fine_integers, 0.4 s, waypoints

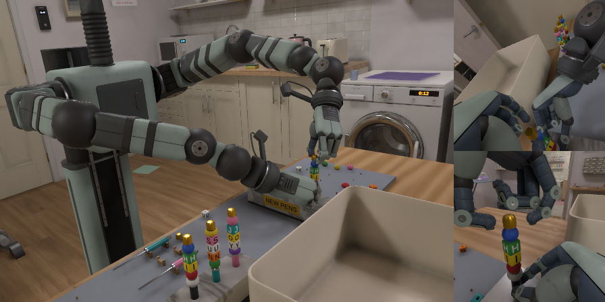R 664 91 66, -6 74 -67, 100 8 0, 0, tips 13 30 104, 14 47 105, 6 38 53, -9 36 47. L 662 101 142, -19 -18 -96, -71 70 1, 17, tips 14 -19 90, 14 -60 91, 6 -36 62, -8 -34 55. Base. Camera 1002 -510 410, -66 68 -32, 74 67 -8
66378,9121,6613,-16496,-17854,-7333,0,1291,2989,10448,1440,4667,10540,553,3803,5254,-851,3633,4719,66171,10088,14165,11189,-26638,1400,1674,1405,-1882,9028,1421,-5985,9147,555,-3647,6204,-837,-3390,5519,0,0,0

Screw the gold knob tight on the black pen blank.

66316,9320,6645,-16476,-17859,-7346,0,1532,4001,10139,1501,3838,10216,550,3803,5242,-849,3585,4752,66163,10266,14396,19686,-21638,2503,1723,1366,-1803,9044,1425,-5943,9120,557,-3648,6216,-835,-3392,5464,2,13,2
